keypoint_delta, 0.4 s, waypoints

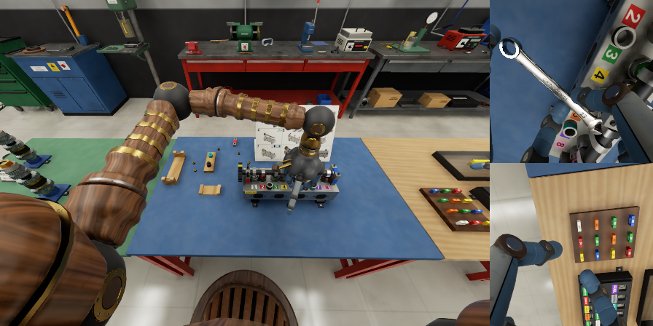R 860 435 240, 0 100 0, 79 0 61, 39, tips 0 -29 179, 145 0 158, 0 29 178, -140 0 163. L 197 535 357, 1 100 -5, -92 3 39, 7, tips 0 12 177, 116 0 177, 1 -14 178, -119 0 176. Base. Head 10 48. Camera 692, 0 75 66, 100 0 0

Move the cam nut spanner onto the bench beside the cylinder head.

R500500500504500503497500497t500500500i500500500m500500500r494500494 L496500502508500500495500504t500472479i500500500m498546460r500500500 B500500500
